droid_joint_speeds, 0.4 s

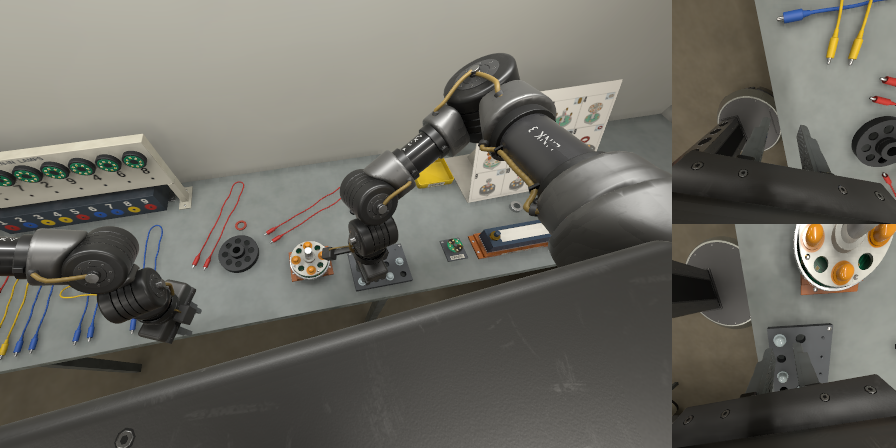R joints 78 16 -123 119 -62 -27 -86, 340 -149 870, 0 0 -100, 100 9 0, 26. L joints 79 38 -126 125 -57 -31 54, 329 269 873, 0 0 -100, 89 -45 0, 38. Torso joints 864. Base. Head -15 60. Camera 115 -18 1543, 48 -13 -87, -26 -97 0

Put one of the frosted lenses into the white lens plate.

[-0.06, 0.02, -0.03, -0.05, 0.03, -0.05, -0.08, 0.76, 0.00, -0.01, 0.00, 0.00, -0.01, 0.00, 0.01, 0.65, 0.000, 0.000, 0.000, 0.000, 0.00, 0.00]
